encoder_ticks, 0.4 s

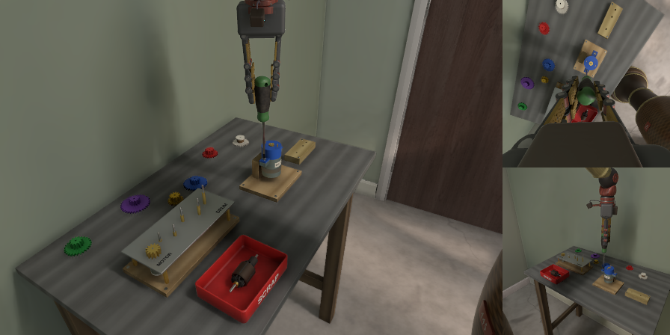R joints 26 26 24 71 0 59 51, 639 -297 261, 0 1 -100, -98 -22 0, 32. Torso joints 260. Camera 440 419 550, 26 -80 -55, -96 -29 -3
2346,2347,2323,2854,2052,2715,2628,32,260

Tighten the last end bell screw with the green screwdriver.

2348,2340,2328,2864,2052,2706,3246,0,260
